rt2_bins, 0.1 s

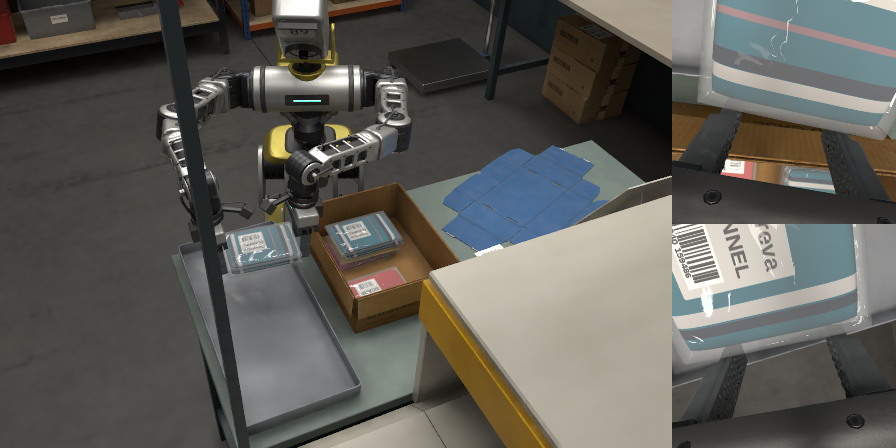R 595 -192 165, -2 7 -100, 96 27 0, 61. L 545 -12 166, 2 -7 -100, -96 -28 0, 61. Base. Camera 1659 49 1200, -75 1 -66, 2 100 0

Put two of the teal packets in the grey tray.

0 128 119 121 129 128 135 115 124 116 122 128 129 135 116 128 128 128
